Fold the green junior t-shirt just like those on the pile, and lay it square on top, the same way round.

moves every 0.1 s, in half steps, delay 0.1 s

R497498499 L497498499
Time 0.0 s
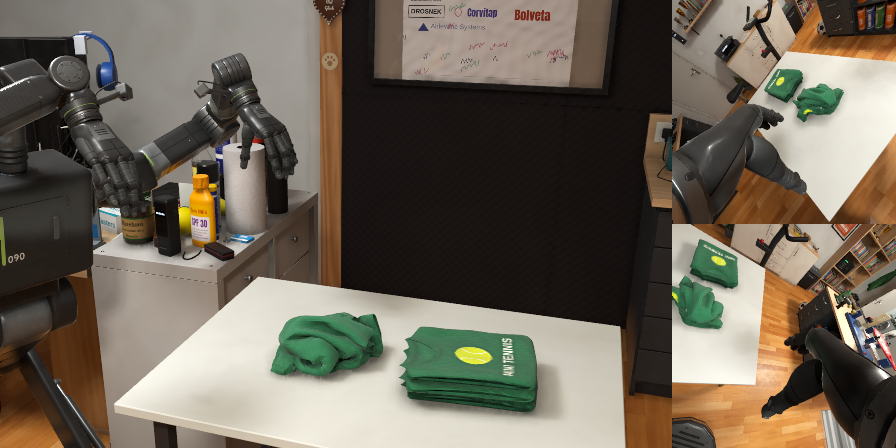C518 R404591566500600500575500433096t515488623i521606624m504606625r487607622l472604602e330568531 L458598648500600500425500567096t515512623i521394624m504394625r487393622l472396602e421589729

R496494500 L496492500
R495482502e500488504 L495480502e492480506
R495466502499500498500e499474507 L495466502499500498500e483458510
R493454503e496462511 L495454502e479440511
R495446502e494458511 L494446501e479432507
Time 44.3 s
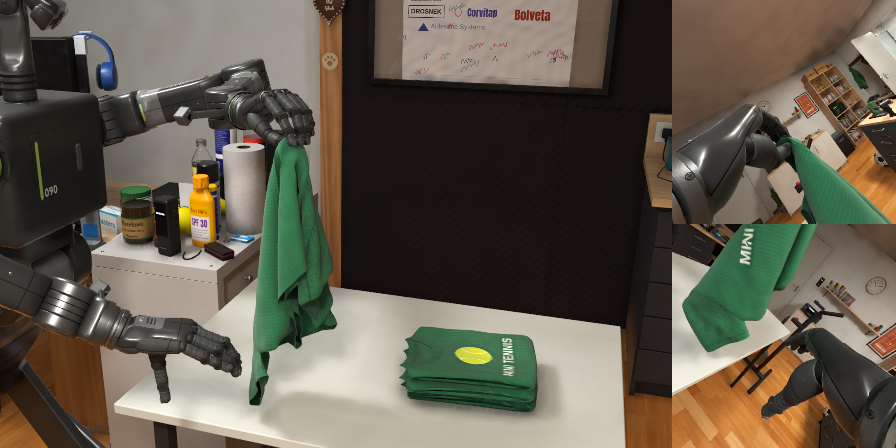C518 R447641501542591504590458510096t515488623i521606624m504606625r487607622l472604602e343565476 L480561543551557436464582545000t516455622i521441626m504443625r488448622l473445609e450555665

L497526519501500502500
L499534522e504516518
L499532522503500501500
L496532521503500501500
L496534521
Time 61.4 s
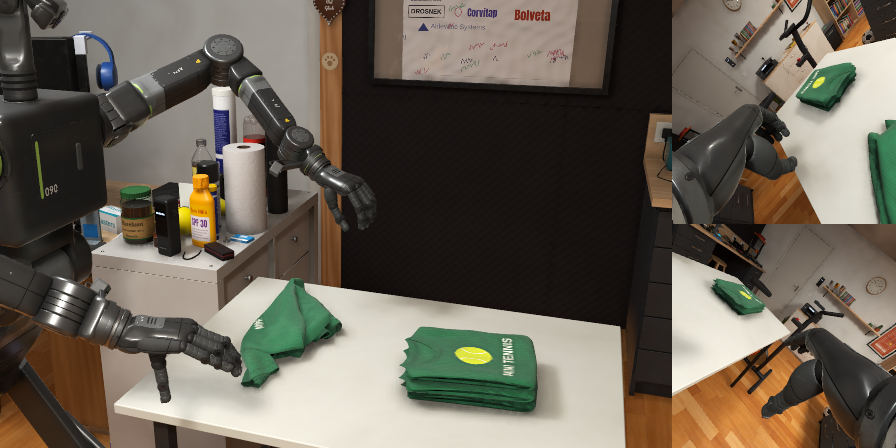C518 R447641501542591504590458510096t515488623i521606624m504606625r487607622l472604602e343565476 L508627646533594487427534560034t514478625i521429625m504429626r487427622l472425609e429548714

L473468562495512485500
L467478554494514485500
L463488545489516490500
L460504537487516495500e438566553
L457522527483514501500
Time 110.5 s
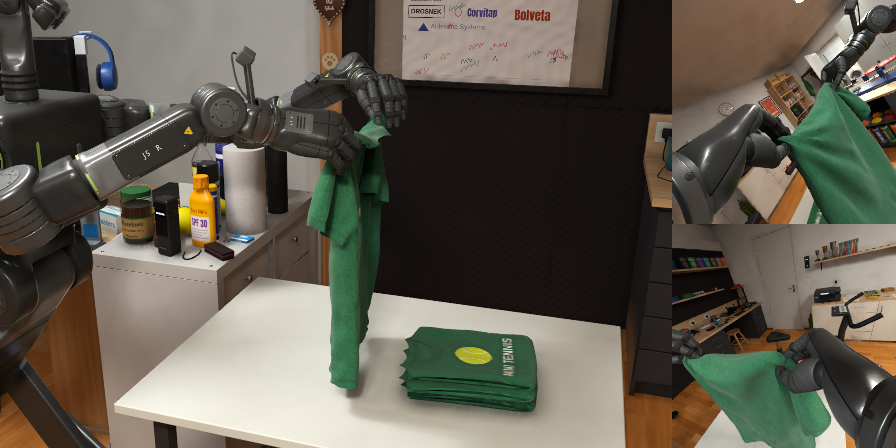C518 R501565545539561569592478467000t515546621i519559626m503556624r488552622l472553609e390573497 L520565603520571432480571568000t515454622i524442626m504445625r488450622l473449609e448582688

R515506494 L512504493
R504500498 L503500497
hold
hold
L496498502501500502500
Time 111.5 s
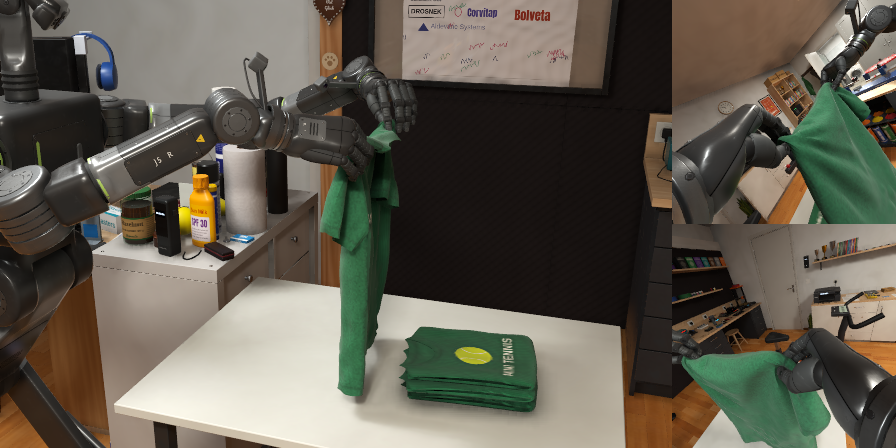C518 R505566544539561569592478467000t515546621i519559626m503556624r488552622l472553609e393574499 L524567602519571432480570568000t515454622i524442626m504445625r488450622l473449609e450581684

hold
hold
hold
hold
hold
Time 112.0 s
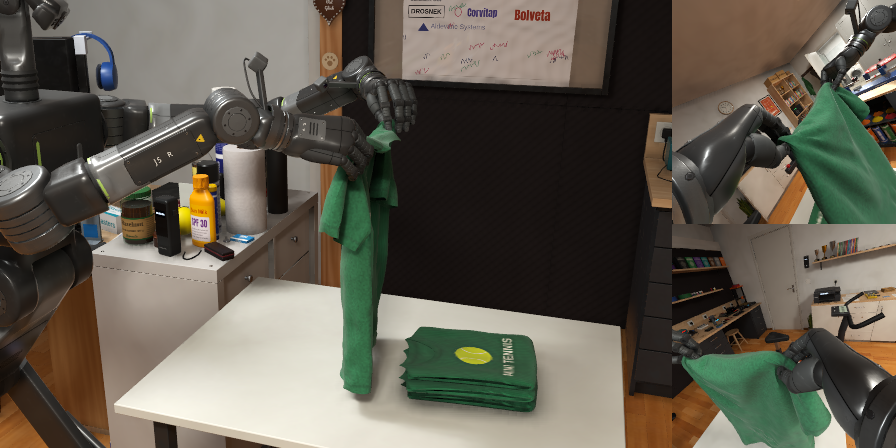C518 R504566544539561569592478467000t515546621i519559626m503556624r488552622l472553609e393574499 L524567602519571432480570568000t515454622i524442626m504445625r488450622l473449609e450581684

hold
hold
hold
hold
hold
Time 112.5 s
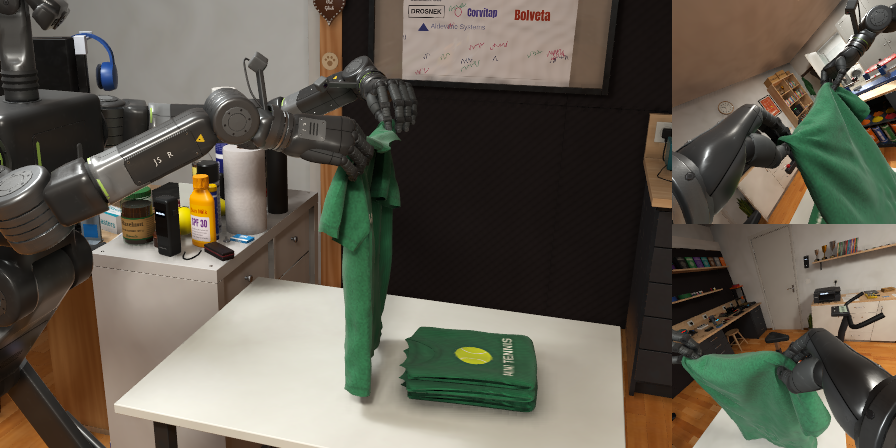C518 R504566544539561569592478467000t515546621i519559626m503556624r488552622l472553609e393574499 L524567602519571432480570568000t515454622i524442626m504445625r488450622l473449609e450581684

hold
hold
hold
hold
hold
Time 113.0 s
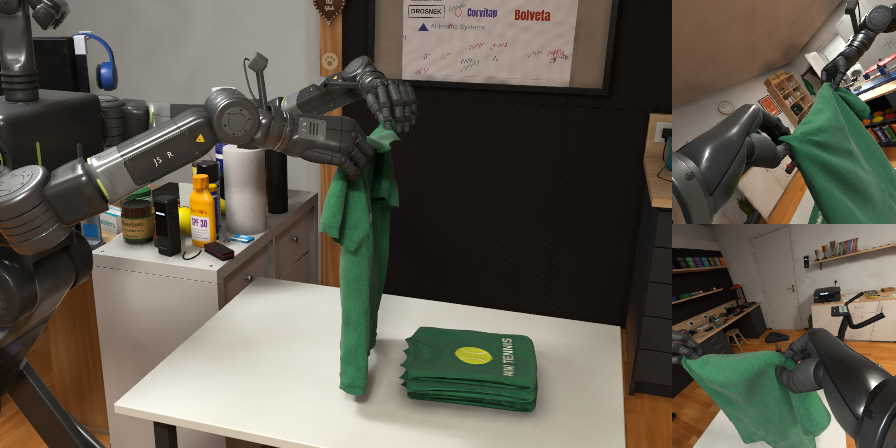C518 R504566544539561569592478467000t515546621i519559626m503556624r488552622l472553609e393574499 L524567602519571432480570568000t515454622i524442626m504445625r488450622l473449609e450581684

hold
hold
hold
hold
hold
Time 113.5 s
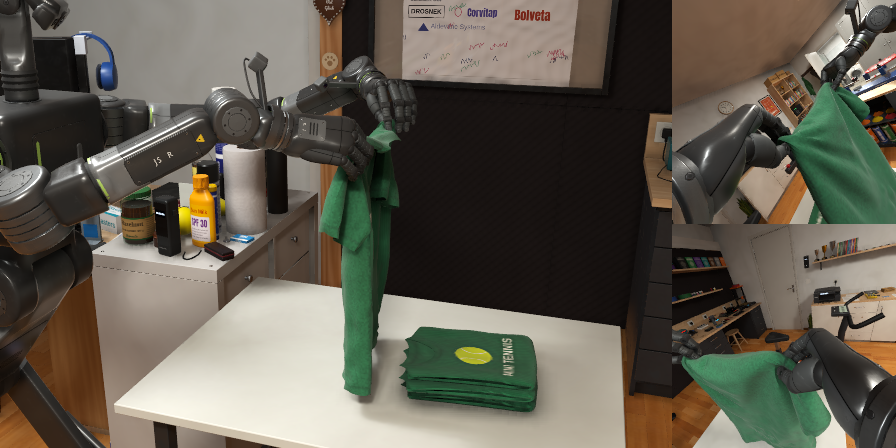C518 R504566544539561569592478467000t515546621i519559626m503556624r488552622l472553609e393574499 L524567602519571432480570568000t515454622i524442626m504445625r488450622l473449609e450581684

hold
hold
hold
hold
hold
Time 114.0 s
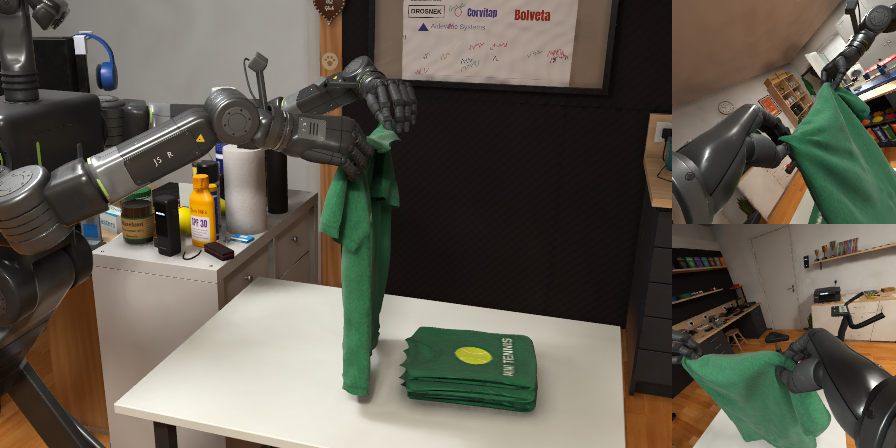C518 R504566544539561569592478467000t515546621i519559626m503556624r488552622l472553609e393574499 L524567602519571432480570568000t515454622i524442626m504445625r488450622l473449609e450581684

hold
hold
R492514501 L492514501
R486530502500498500500 L486530502
R482538504 L480536504
R481534506 L479532507499500498500
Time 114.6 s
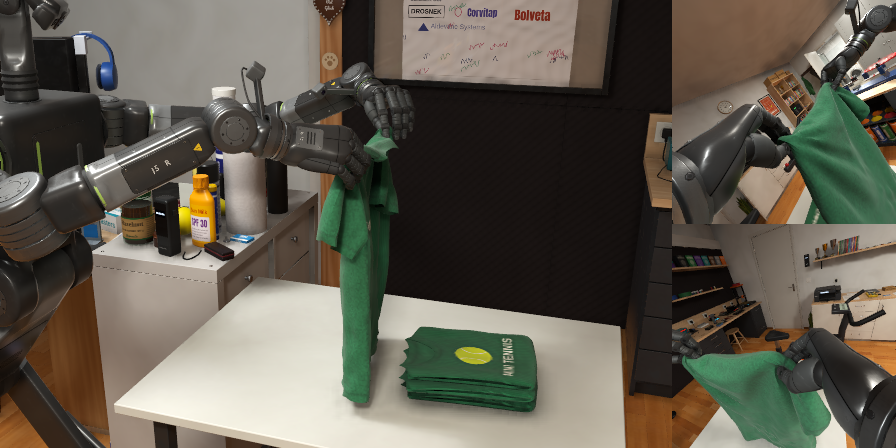C518 R503572545539561569592478468000t515546621i519559626m503556624r488552622l472553609e391577497 L522572602519571432480570568000t515454622i524442626m504445625r488450622l473449609e448585687

R477530508502500499500e483514486 L477528508
R474526509 L474524509e487528521
R469522509 L467520510
R465522509 L464522512
R461520511 L461518511
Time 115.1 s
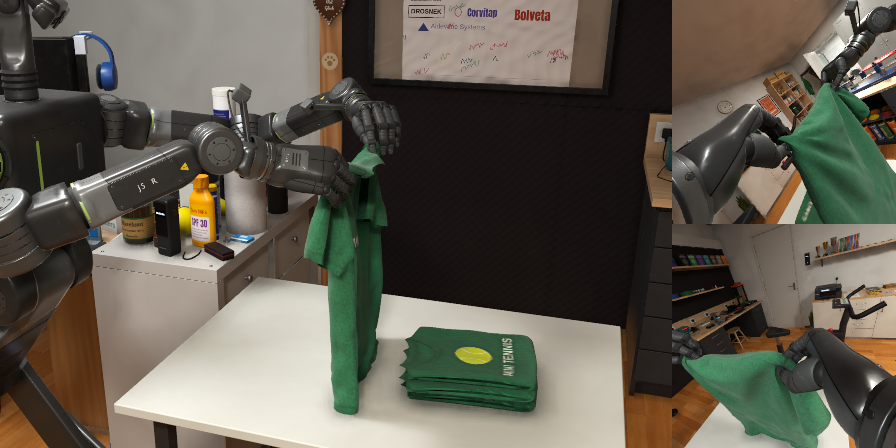C518 R497578547539560570592478467000t515546621i519559626m503556624r488552622l472553609e386580494 L516579605520571432480571568000t515454622i524442626m504445625r488450622l473449609e445591693

R458518514 L457520512
R456518515 L458518514
R456520515 L456518515
R458520514 L457520512
R459522511501498502500e474506485 L459524511
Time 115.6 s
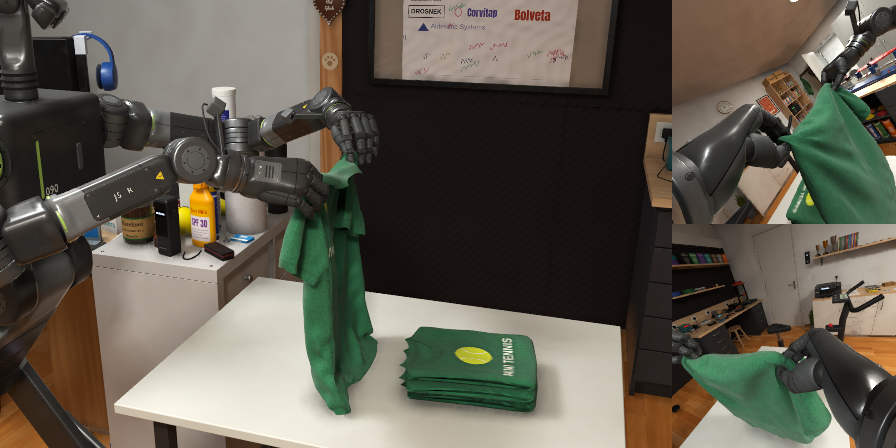C518 R486584550539560570592478467000t515546621i519559626m503556624r488552622l472553609e379584489 L506584608520571432480571568000t515454622i524442626m504445625r488450622l473449609e439595703

R459524511499496503500 L462526512503502501500
R462528512497494503500 L460526513
R462530512497494503500 L462528512503502501500
R462530512497492503500 L462530512503502501500
R462530512497492503500 L462530512503502501500
